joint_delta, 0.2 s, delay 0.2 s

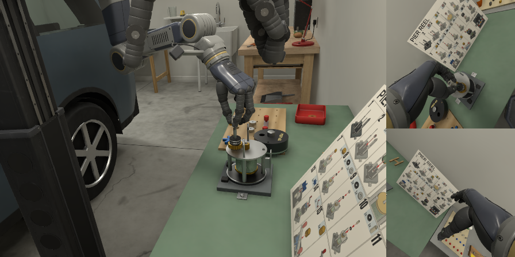R joints 93 49 -53 120 60 -100 1, 368 -393 1248, 0 0 -100, 100 0 0, 96, tips 15 -12 123, 21 106 124, 4 106 125, -13 107 122, -28 104 102. L joints 28 8 -61 99 11 -66 -7, 413 -13 1017, 0 0 -100, -76 65 0, 6, tips 15 -36 124, 24 -56 126, 6 -58 125, -10 -43 56, -22 -41 51. Torso joints 818. Base. Camera 387 -644 1288, -11 90 -42, 99 8 -8

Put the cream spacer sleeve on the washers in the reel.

R499500500500500500500500 L509477505460494549472494t502491497i498506498m500504498r500500500l500500500 B500500500
